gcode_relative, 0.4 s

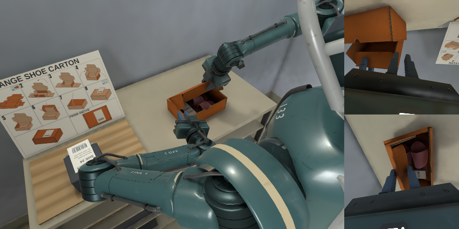R 509 -81 145, 46 0 -89, -89 -1 -46, 28. L 444 79 111, 94 -23 -24, 29 92 28, 16. Base. Camera -15 362 696, 60 -31 -73, -50 -86 -4

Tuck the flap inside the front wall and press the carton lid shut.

T1 G91 G1 X-13.8 Y-2.0 Z-23.6 A0.1 B-13.2 C-0.2 S26.4
T2 G91 G1 X16.2 Y74.7 Z0.9 A3.6 B2.0 C3.9 S40.3
